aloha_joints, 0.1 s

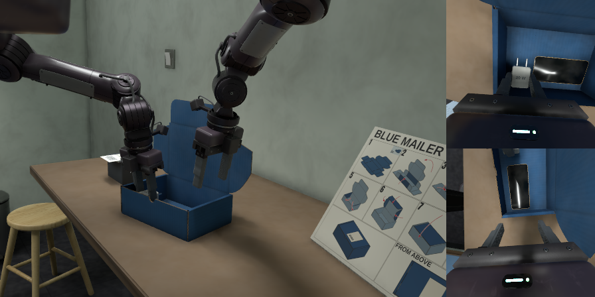R joints 67 38 -96 91 -60 -11 47, 453 -112 144, 0 21 -98, 100 1 0, 74. L joints 31 27 -63 83 -58 -54 115, 437 93 59, 17 1 -98, 2 -100 0, 37. Torso joints 939. Base. Camera -223 -714 427, 74 63 -23, 65 -76 4
[0.538, 0.465, -1.092, 1.444, -1.018, -0.940, 2.005, 0.34, 1.166, 0.662, -1.672, 1.586, -1.049, -0.189, 0.828, 0.67, 0.939, 0.000, 0.000, 0.000]

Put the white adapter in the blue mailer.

[0.533, 0.457, -1.142, 1.379, -0.895, -0.903, 1.920, 0.25, 1.166, 0.662, -1.672, 1.585, -1.049, -0.189, 0.827, 0.67, 0.939, 0.000, 0.000, 0.000]
